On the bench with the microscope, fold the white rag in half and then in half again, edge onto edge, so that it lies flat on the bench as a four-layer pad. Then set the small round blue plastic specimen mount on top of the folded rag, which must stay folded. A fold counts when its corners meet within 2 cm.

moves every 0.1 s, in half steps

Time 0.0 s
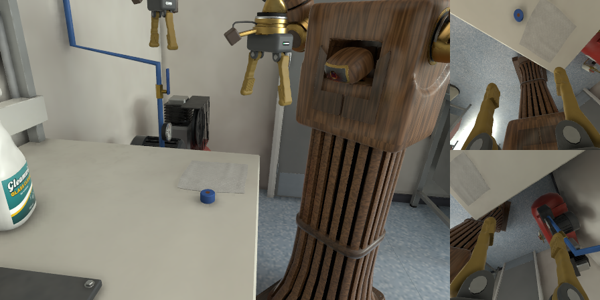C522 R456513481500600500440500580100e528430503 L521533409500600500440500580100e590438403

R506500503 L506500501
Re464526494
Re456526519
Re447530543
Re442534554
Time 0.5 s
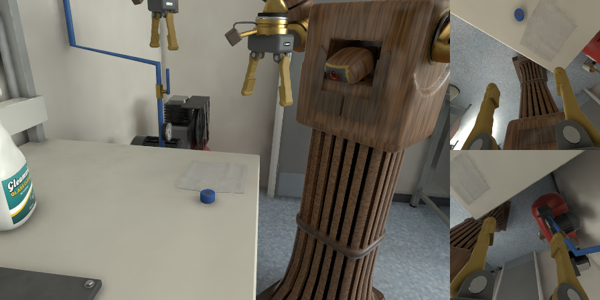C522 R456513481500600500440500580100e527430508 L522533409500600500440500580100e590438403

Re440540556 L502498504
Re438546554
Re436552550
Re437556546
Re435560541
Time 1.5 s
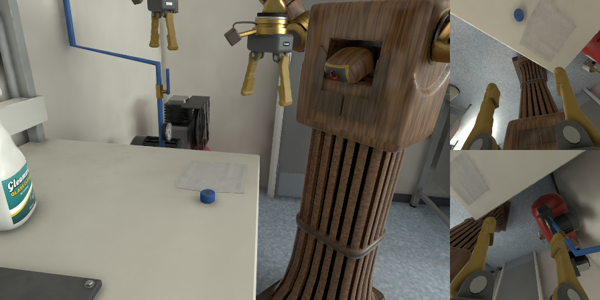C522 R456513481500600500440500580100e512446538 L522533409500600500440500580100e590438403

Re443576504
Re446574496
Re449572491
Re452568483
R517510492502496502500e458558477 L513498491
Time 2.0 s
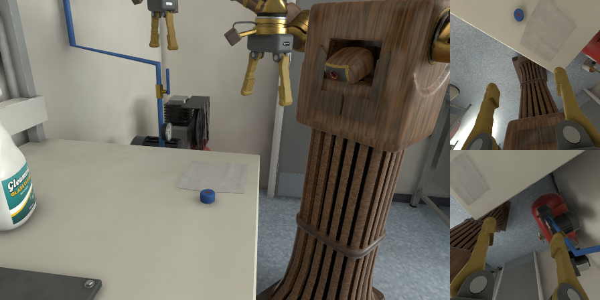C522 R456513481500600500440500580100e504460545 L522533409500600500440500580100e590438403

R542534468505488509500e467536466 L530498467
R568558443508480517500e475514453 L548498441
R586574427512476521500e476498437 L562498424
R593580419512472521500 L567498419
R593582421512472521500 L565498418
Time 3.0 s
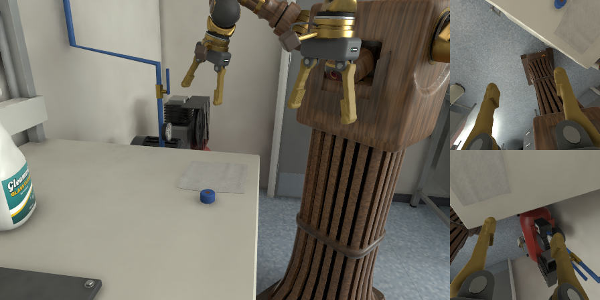C522 R486543453471595511421470554100e499460521 L544533380500600500440500580100e608432387

R591586419512472521500e500522327 L565498418
R591586419512472521500e511534322 L558498430
R591586419512472521500e523544319 L539500454
R589586421512472521500e535558323
R587588421512472521500e546570328 L508498497
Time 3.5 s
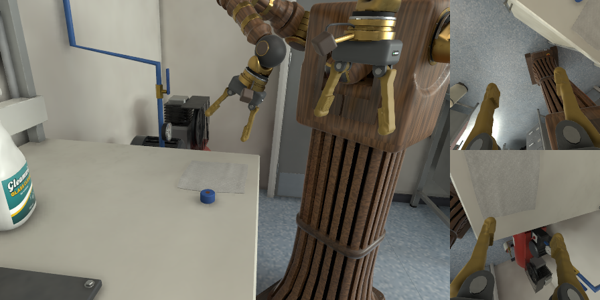C522 R502558438456589513419455537100e502463488 L552533369500600500440500580100e617432380

R587590421512472521500e557582337
R587592421512472521500e568590348
R584596424512470521500e568610366
R576602428512470521500e570620385
R562590442510474519500e564608412
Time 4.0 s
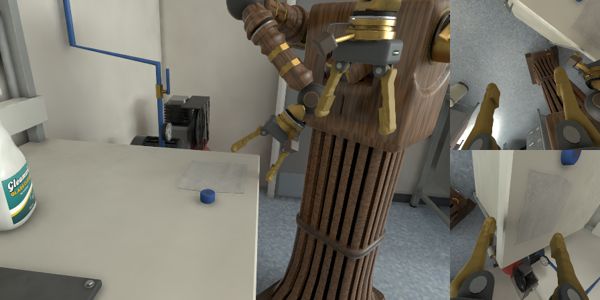C522 R519580421440579510422439515100e516480458 L552533369500600500440500580100e617432381

R540560462
R520528484
hold
hold
hold
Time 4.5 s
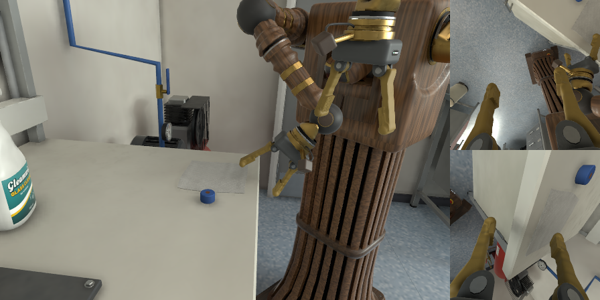C522 R522585418436576508424436510100e523488450 L552533369500600500440500580100e617432381

hold
hold
hold
R504498504 L506496503
hold
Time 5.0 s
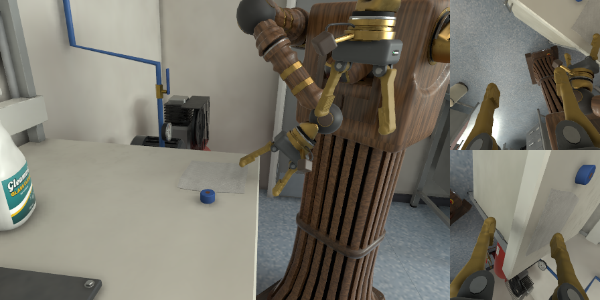C522 R522585418436577508424436510100e522488451 L552533369500600500440500580100e617432381

hold
hold
hold
R500522502
R496544500500502500500
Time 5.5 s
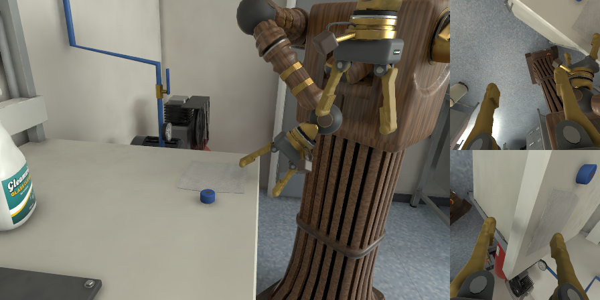C522 R522587418436577508424436510100e522488451 L552533369500600500440500580100e617432381

R496554500
R498544500500500500484e498548498
R504520500500500504500e498540498 Le473524485
R512502501501500510468e500534498
R518492500501500512500e505532494
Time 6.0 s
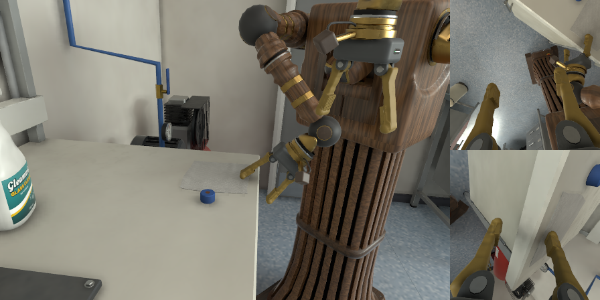C522 R522591417432573509428432510072e524495449 L552532370500600500440500580100e617432381

R522496500503500510472e507536495
R520498500503502510500e504538496
R522496502503502508474
R522496502503502508500e506532497
R522496502503500508478e504528498
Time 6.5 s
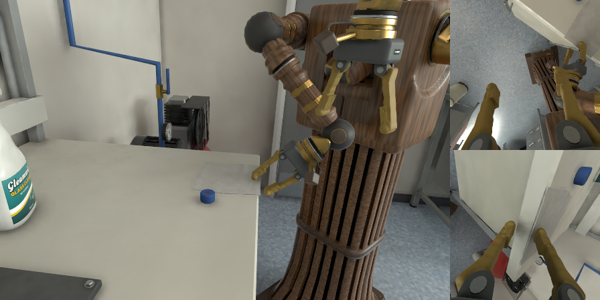C522 R525588417425565510435424510034e527498447 L552532369500600500440500580100e617433381

R514496501e498526502
R510498503500500500484
R504496504
R502496504500500496483
R495494506
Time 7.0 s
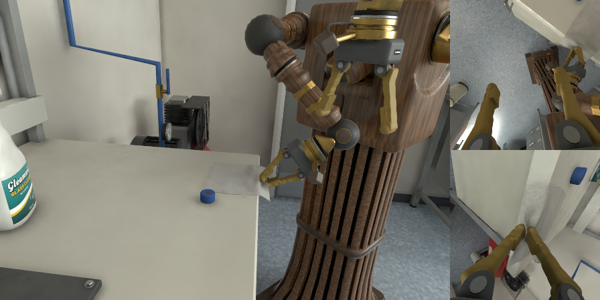C522 R526587417424564511437423509001e527500447 L552533369500600500440500580100e617432381

R494488503
hold
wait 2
R500498502
hold
hold
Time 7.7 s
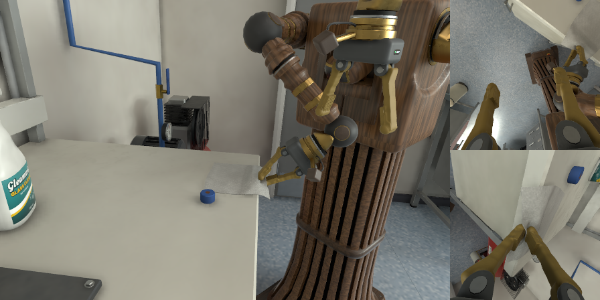C522 R525585417424564511437423509001e527498447 L552532369500600500440500580100e617432381

hold
hold
R500496504497500486500
R496490504495500471500
R494486503494500457500
R494484503493502453500e423476564
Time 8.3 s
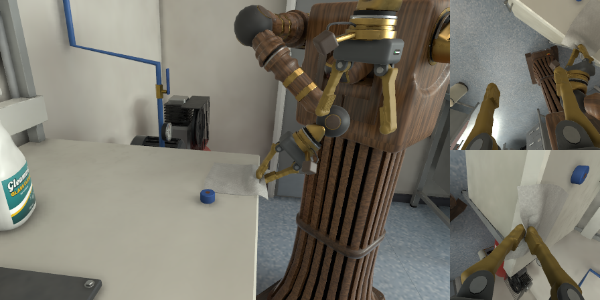C522 R524584417434575509426434510001e521495451 L552533369500600500440500580100e617432381

R496484504493500453500e422482572
R496482504493500453500e426490575
R496482504493500453500e432494575
R496480504493500453500e438500574
R492484503493500453500e439510578
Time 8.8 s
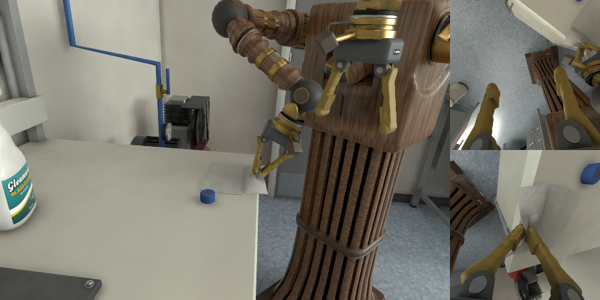C522 R522581417462592506409461513001e507490465 L552532369500600500440500580100e617432381

R488488503491500451500e443516580
R481492504491502449500e447526581
R479494506491502449500e453534580
R479492506491502451500
R481492506491500451500
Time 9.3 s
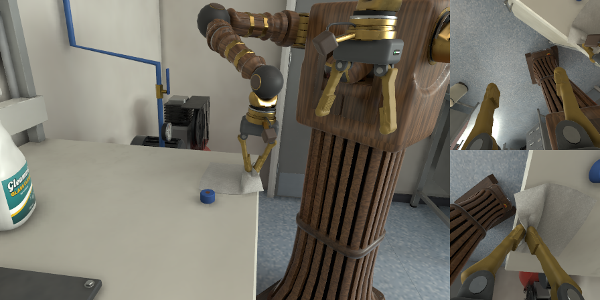C522 R518579418495600501401495515001e497493481 L552533369500600500440500580100e617432380

R479490504491500451500
R479490506493500449500
R475494505491500449500
R471498507491500449500
R469500507491500449500
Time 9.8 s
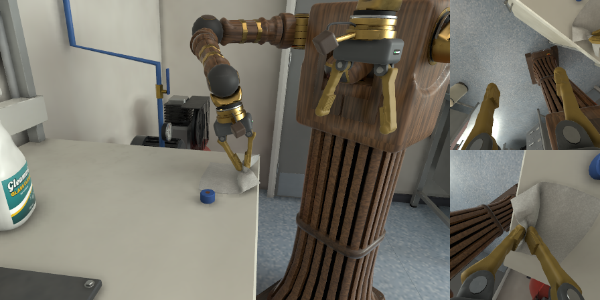C522 R513578418530595496406530514001e492500493 L552533369500600500440500580100e617432381

R467500507491500449500
R469500507491500449500e510576497
R465502508491500449500
R448504513491500449500
R434508515491500451500
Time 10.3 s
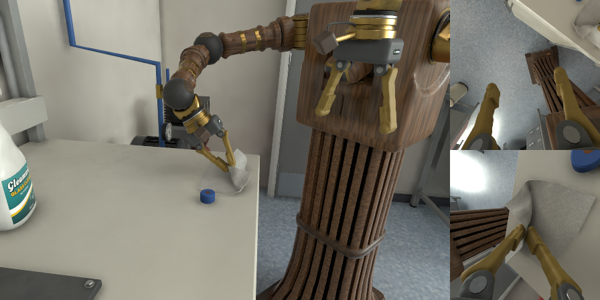C522 R504579419561579492422562512001e492512497 L552532369500600500440500580100e617432381

R446506514494502465500
R471502511
R495498508499500494500
hold
hold
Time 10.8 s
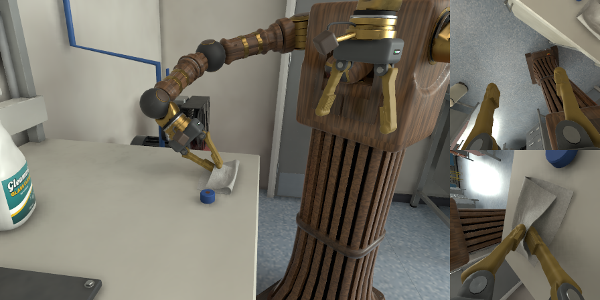C522 R498579420570570489430571511001e494517493 L552532369500600500440500580100e617432381

hold
hold
hold
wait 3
R499498506
R495498508500498500500
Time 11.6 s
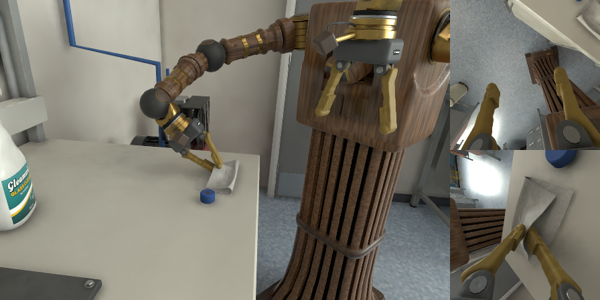C522 R498580420570571490430571511001e494517493 L552533369500600500440500580100e617432381

R491498507
R493498507500496500500
R495502508500496500500
R499506508
R503506508
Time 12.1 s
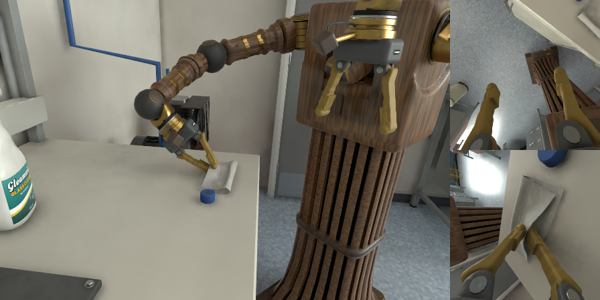C522 R495580421570570491430571510001e495517491 L552533369500600500440500580100e617432381

hold
hold
hold
hold
hold
hold
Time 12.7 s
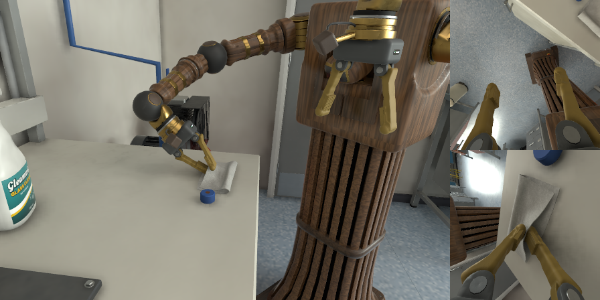C522 R494581421570570491430571510001e495517490 L552533369500600500440500580100e617432381

R516496504
hold
hold
hold
hold
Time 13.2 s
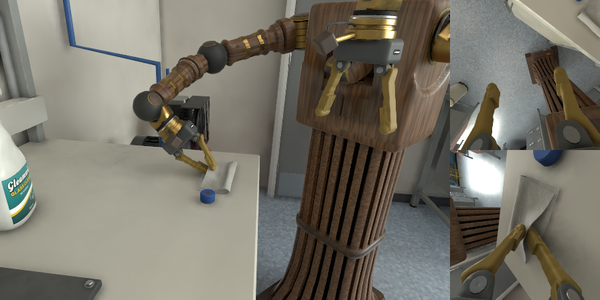C522 R494581421570570491430571510001e495517490 L552533369500600500440500580100e617432381

R511490507500496500514
R507486507500496502500
R491486509501498512500
R475486511501498524500
R458484514504500537500
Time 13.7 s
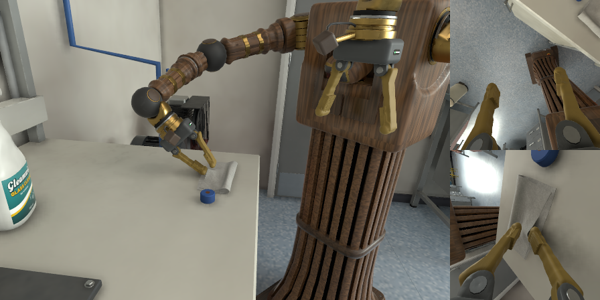C522 R492580421567574491427568510015e495515491 L552533369500600500440500580100e617432381

R452482515506498543503
R466478515500486538500
R488476517495472530504
R506476519492462521500e505492476
R514476520490456517503
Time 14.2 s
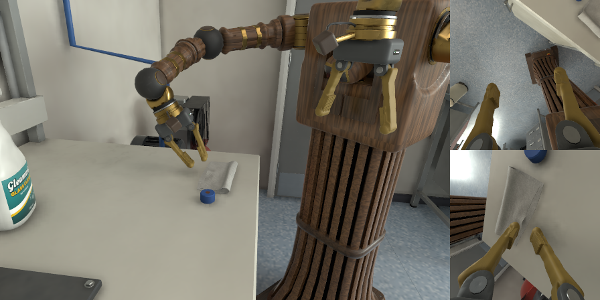C522 R485576423549587496413549500022e492507494 L552533369500600500440500580100e617432381

R518478520490454515500
R520482522491454513503
R522486524491454513500
R522490524488454515504
R522492524488454515500
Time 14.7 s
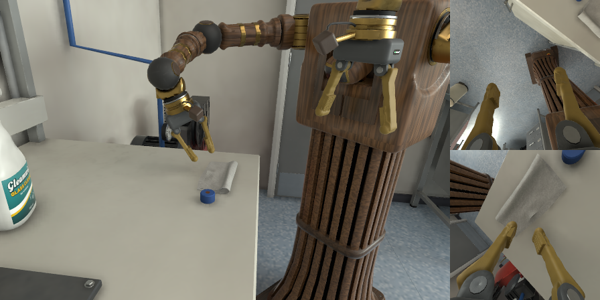C522 R488573427540592504413539469032e491503498 L552533369500600500440500580100e617432381

R522494524488454515503
R522496524490456515500e501506492
R524498525490456515503
R522500522490456515500
R522500524488454515504
